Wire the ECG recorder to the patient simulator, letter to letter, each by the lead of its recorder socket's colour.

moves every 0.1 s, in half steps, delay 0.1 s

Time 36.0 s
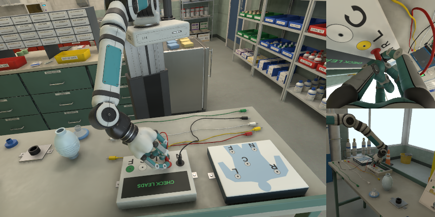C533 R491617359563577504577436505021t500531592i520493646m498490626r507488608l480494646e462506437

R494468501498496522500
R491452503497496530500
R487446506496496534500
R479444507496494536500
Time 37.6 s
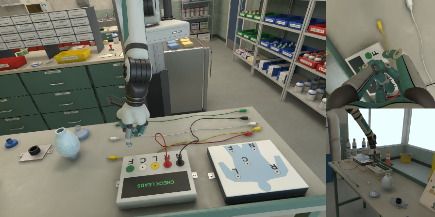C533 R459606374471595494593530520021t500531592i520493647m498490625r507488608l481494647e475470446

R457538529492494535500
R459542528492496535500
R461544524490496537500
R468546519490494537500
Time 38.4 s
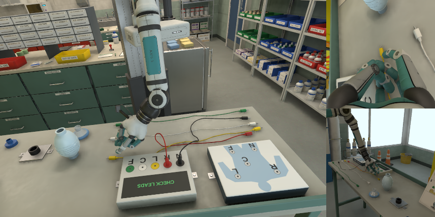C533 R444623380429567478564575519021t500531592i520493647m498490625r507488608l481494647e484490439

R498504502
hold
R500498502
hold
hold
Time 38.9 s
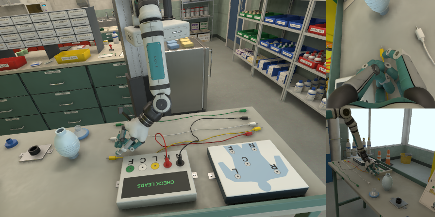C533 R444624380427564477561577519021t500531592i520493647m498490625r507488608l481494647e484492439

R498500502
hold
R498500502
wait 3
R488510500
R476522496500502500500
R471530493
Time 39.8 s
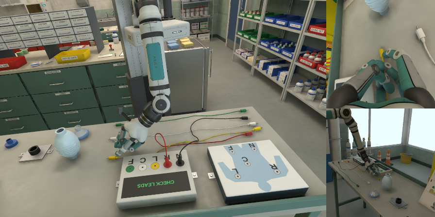C533 R443625380427564477561577519021t500531591i520493647m498490625r507488608l481494647e484493439

R473530493500502500500
R480528497
R490520498500502500500
R496510499
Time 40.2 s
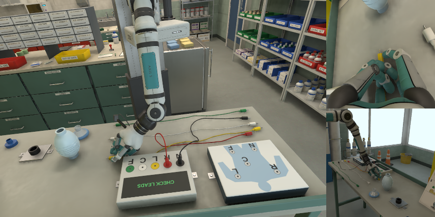C533 R438632379426564479562577518021t500531592i520493647m498490625r507488608l481494647e480500437

hold
hold
hold
Ri492503500l508502500
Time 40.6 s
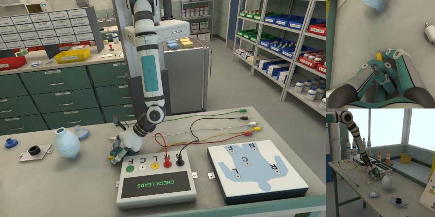C533 R437633378426564479562577517021t500531591i520493647m498490625r507488608l481494647e480501437

Ri483506490l517505490
Ri483506490l499500500
Ri484506489l513505494
Ri484505489l516505489
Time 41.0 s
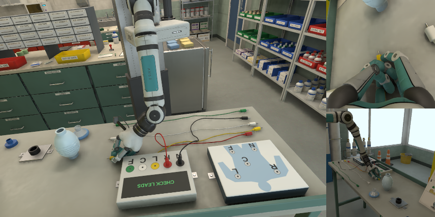C533 R437633378426564479562577517021t500531592i509498642m498490625r507488608l484495646e480501437

Ri484503488l517505489
hold
Rl515503490
hold
hold
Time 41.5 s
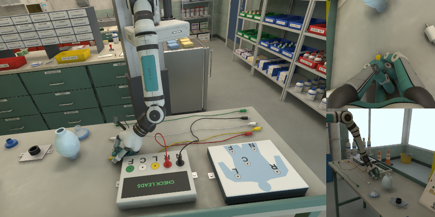C533 R437633378426564479562577517021t500531591i509499641m498490625r507488608l486497644e480501437

R505480505502502488500
R513456504504504478500
R518432503505506470500
R520422503508506465500
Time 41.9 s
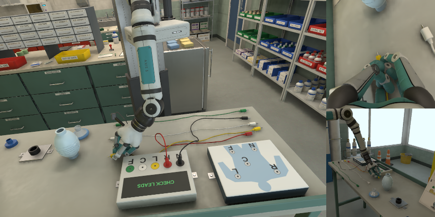C533 R440627379433572482570570517021t500531592i509500641m498490625r507488608l486498644e479494438

R518412499506508463500
R519410497506508463500
R517408495506508465500
R516408490504508464500
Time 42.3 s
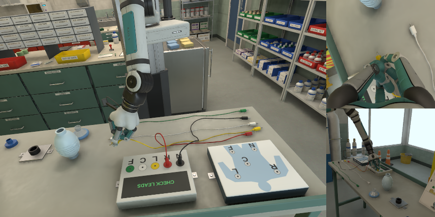C533 R445607378456589489588545515021t500531591i509500641m498490625r507488608l486498644e473469446

R520410487502508462500
R525412484502508462500
R536422478502510462500
R550436470502510462500
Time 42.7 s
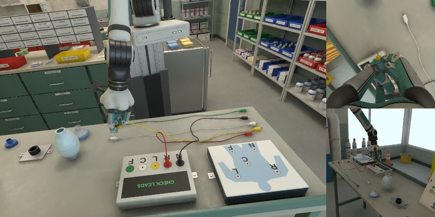C533 R450591375478597492597523511021t500531591i509500641m498490625r507488608l486498644e469459452

R561456464502508462500
R567476461500508462500
R569500461500508462500
R565522462498510461500
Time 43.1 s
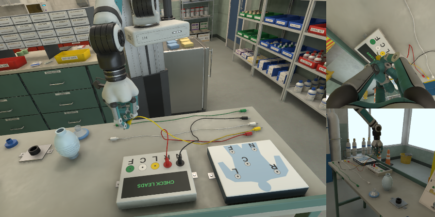C533 R464584367505600493600496504021t500531592i509500641m497490625r508487608l486499644e468458453

R554546471498510461500
R542564477496510461500
R531578485496510461500
R520582491494510463500
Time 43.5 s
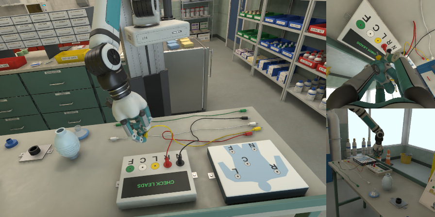C533 R476594360531595490595469497021t500531591i509500641m498490625r507488608l486499644e465469446

R509578495494510463500
R502570498494510463500
R500558500493510466500
R500542502494508473500
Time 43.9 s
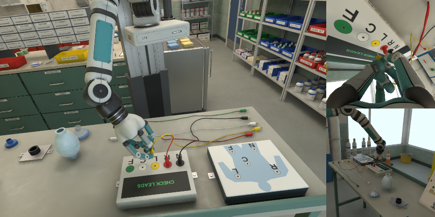C533 R479610359554583484583444492021t500531592i509500641m497490625r508487608l486499644e459485441

R499520504496506485500
R499506504
R502498502
hold
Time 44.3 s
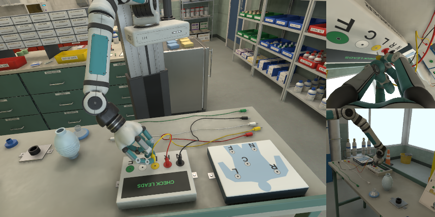C533 R479614359561577481577437491021t500531591i509500641m497490625r507488608l486499644e455492440

hold
hold
R502498502
R503498505
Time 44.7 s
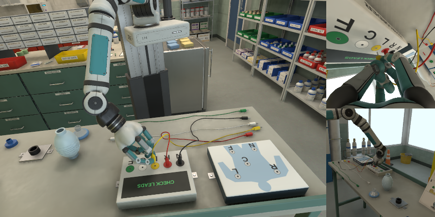C533 R479614359561577481577437491021t500531592i509500641m497490625r507487608l486499644e455492440

hold
hold
hold
hold
R500506500502498498500
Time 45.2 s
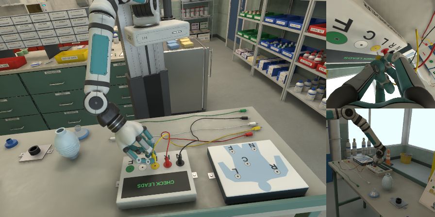C533 R479614359561577481577437491021t500531591i509500641m497490625r507488608l486499644e455492440

R500512500
R500516502
R500514502
R499516504
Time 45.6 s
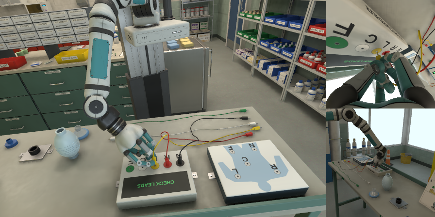C533 R479618359561577482577436491021t500531592i509500641m497490625r508487608l486499644e455496439

R500516502
R502510502
hold
hold
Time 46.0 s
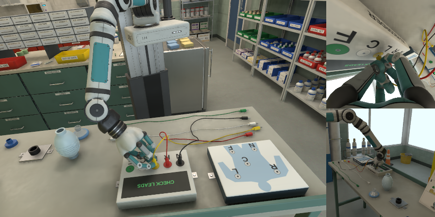C533 R479620359562577482577436491021t500531591i509501640m497490625r507488608l485500644e455498439

R501506504
R501510504
R499514504
R501516506
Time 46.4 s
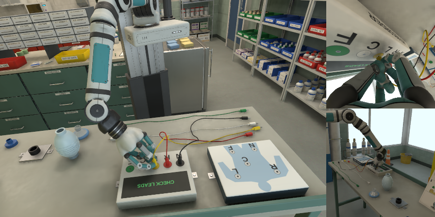C533 R479620359562577482577436491021t500531591i509502640m497490625r507487608l485502643e455498439

R501516506
R503516505
R503512505
hold
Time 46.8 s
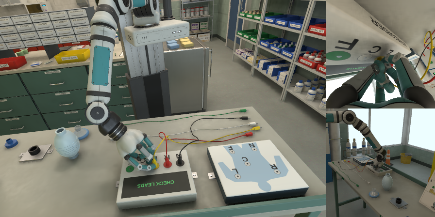C533 R479622359562577482577436491021t500531591i509504639m497490625r507488608l485504642e455500439

hold
R504500503
R504494503
R504494503
R504496503
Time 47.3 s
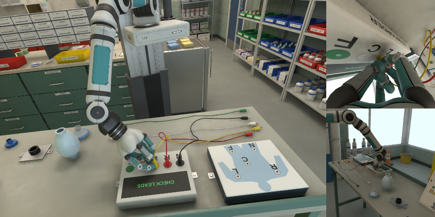C533 R479621359561577482577436491021t500531591i509501640m497490625r507487608l486502643e455499439

hold
hold
Ri503498500l498498498
Ri508498500l492498499
hold
